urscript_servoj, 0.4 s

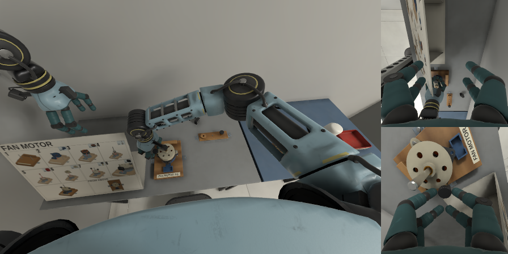R joints 85 -8 -108 82 -96 69 126, 374 134 910, 5 7 -100, -83 56 0, 26, tips 18 -21 131, 19 21 131, -19 9 127, -19 -9 128. L joints 119 72 -108 114 -78 95 39, 420 312 1115, 0 0 -100, 100 -3 0, 77, tips 18 47 131, 19 -47 131, -19 -47 131, -19 46 131. Torso joints 767. Base. Head -8 57. Camera 123 -7 1453, 53 -8 -84, -14 -99 0
servoj([1.4804, -0.1347, -1.8770, 1.4285, -1.6761, 1.2001, 2.1955]) # right
rq_move(196) # right
set_thumb([0.018, -0.021, 0.131]) # right
set_index([0.019, 0.021, 0.131]) # right
set_middle([-0.019, 0.009, 0.127]) # right
set_ring([-0.019, -0.009, 0.128]) # right
servoj([2.0794, 1.2547, -1.8835, 1.9875, -1.3621, 1.6653, 0.6892]) # left
rq_move(79) # left
set_thumb([0.018, 0.047, 0.131]) # left
set_index([0.019, -0.047, 0.131]) # left
set_middle([-0.019, -0.047, 0.131]) # left
set_ring([-0.019, 0.046, 0.131]) # left
set_torso([0.767])
set_base([0.000, 0.000, 0.0000])
set_head([-0.1385, 0.9984])

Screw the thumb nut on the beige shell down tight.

servoj([1.4667, -0.1295, -1.8648, 1.4266, -1.5965, 1.2025, 1.0543]) # right
rq_move(195) # right
set_thumb([0.018, -0.020, 0.131]) # right
set_middle([-0.019, 0.019, 0.130]) # right
set_ring([-0.019, -0.019, 0.130]) # right
set_index([0.019, -0.046, 0.131]) # left
set_middle([-0.019, -0.046, 0.131]) # left
set_base([0.000, 0.000, 0.0001])
